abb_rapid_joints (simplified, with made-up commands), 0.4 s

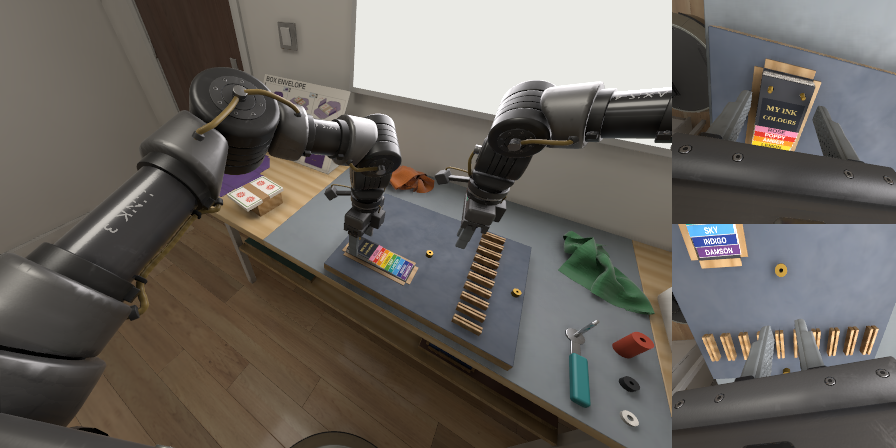R joints 116 21 -124 91 -65 24 -96, 574 -213 924, 0 0 -100, 96 -26 0, 26. L joints 105 -6 -120 68 -65 25 51, 587 15 862, 0 0 -100, 91 -42 0, 71. Torso joints 652. Base. Camera 132 12 1352, 71 11 -69, 15 -99 0
T_ROB_R: MoveAbsJ [116.1,21.0,-124.2,91.5,-65.1,23.5,-96.5], v10, fine, tool0;
T_ROB_R: g_MoveTo 25.5;
T_ROB_L: MoveAbsJ [104.6,-6.1,-120.2,68.0,-65.5,24.8,50.9], v10, fine, tool0;
T_ROB_L: g_MoveTo 71.3;
Set_torso [651.9];
Set_base [0.0,0.0,0.0];

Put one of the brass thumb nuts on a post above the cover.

T_ROB_R: MoveAbsJ [112.5,14.9,-124.7,85.0,-63.1,23.9,-100.5], v150, fine, tool0;
T_ROB_R: g_MoveTo 31.5;
T_ROB_L: MoveAbsJ [111.1,-4.6,-124.5,62.1,-67.1,35.0,42.6], v200, fine, tool0;
Set_torso [650.7];
